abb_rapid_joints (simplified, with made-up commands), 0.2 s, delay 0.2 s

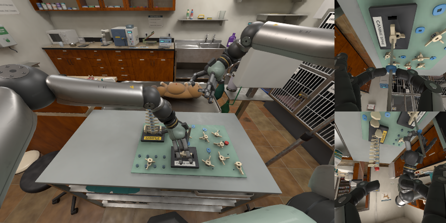R joints 131 48 -129 81 -52 73 -47, 566 -226 368, -14 76 -64, -98 -18 0, 40, tips 0 -30 129, 23 96 135, 0 28 130, -23 96 135. L joints 107 8 -109 102 -39 21 -8, 414 -164 157, -20 -47 -86, 93 -35 -2, 16, tips 0 20 129, 23 -91 138, 0 -14 131, -23 -91 138. Torso joints 783. Base. Camera 138 -16 636, 73 -13 -67, -18 -98 0
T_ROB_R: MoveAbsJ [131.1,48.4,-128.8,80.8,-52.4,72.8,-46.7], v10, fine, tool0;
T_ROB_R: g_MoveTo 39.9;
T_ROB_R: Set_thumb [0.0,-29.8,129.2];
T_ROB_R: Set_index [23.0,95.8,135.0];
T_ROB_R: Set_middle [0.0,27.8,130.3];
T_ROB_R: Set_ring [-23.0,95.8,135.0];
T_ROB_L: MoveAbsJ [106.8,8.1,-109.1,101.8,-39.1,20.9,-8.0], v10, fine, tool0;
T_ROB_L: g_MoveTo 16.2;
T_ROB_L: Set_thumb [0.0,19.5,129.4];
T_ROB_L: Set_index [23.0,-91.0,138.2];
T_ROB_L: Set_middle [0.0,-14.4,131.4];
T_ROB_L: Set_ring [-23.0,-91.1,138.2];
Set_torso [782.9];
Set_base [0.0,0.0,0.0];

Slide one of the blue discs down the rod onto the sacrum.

T_ROB_R: MoveAbsJ [131.1,48.3,-128.7,80.8,-52.4,72.7,-46.6], v20, fine, tool0;
T_ROB_R: g_MoveTo 40.3;
T_ROB_R: Set_thumb [0.0,-29.9,129.1];
T_ROB_R: Set_index [23.0,99.7,131.4];
T_ROB_R: Set_middle [0.0,27.8,131.2];
T_ROB_R: Set_ring [-23.0,99.7,131.4];
T_ROB_L: MoveAbsJ [99.1,5.9,-114.7,98.5,-35.4,15.1,-13.2], v200, fine, tool0;
T_ROB_L: g_MoveTo 1.4;
T_ROB_L: Set_thumb [0.0,17.0,128.2];
T_ROB_L: Set_index [23.0,-90.9,138.3];
T_ROB_L: Set_middle [0.0,-10.0,129.3];
T_ROB_L: Set_ring [-23.0,-91.0,138.3];
Set_base [0.0,-0.1,0.0];
